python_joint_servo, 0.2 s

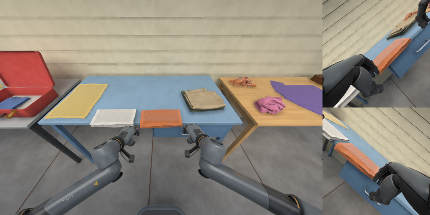R joints 0 57 -44 135 -12 -58 66, 467 -147 886, 30 5 -95, 94 15 31, 30, tips 17 23 124, 26 70 125, 6 70 125, -15 70 121. L joints -8 53 -38 137 -11 -53 56, 453 146 888, 31 -8 -95, -92 21 -32, 30, tips 17 -23 123, 26 -70 124, 6 -70 125, -15 -70 121. Torso joints 657. Base. Head 0 43. Camera 133 0 1417, 73 0 -68, 0 -100 0
right.servo_j([-0.006, 0.993, -0.770, 2.365, -0.202, -1.010, 1.149])
right.gripper.move(0.030)
right.move_thumb(0.017, 0.023, 0.124)
right.move_index(0.026, 0.070, 0.125)
right.move_middle(0.006, 0.070, 0.125)
right.move_ring(-0.015, 0.070, 0.121)
left.servo_j([-0.145, 0.925, -0.669, 2.400, -0.187, -0.926, 0.985])
left.gripper.move(0.030)
left.move_thumb(0.017, -0.023, 0.123)
left.move_index(0.026, -0.070, 0.124)
left.move_middle(0.006, -0.070, 0.125)
left.move_ring(-0.015, -0.070, 0.121)
torso.move(0.657)
base.move(0.000, 0.000, 0.000)
head.move(0.000, 0.750)

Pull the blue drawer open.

right.servo_j([0.023, 1.061, -0.818, 2.344, -0.251, -0.963, 1.254])
right.gripper.move(0.039)
right.move_thumb(0.017, 0.018, 0.124)
right.move_index(0.026, 0.076, 0.125)
right.move_middle(0.006, 0.076, 0.125)
right.move_ring(-0.015, 0.076, 0.121)
left.servo_j([-0.153, 0.907, -0.673, 2.382, -0.226, -0.901, 0.992])
left.gripper.move(0.041)
left.move_thumb(0.017, -0.015, 0.123)
left.move_index(0.026, -0.078, 0.124)
left.move_middle(0.006, -0.078, 0.125)
left.move_ring(-0.015, -0.078, 0.121)
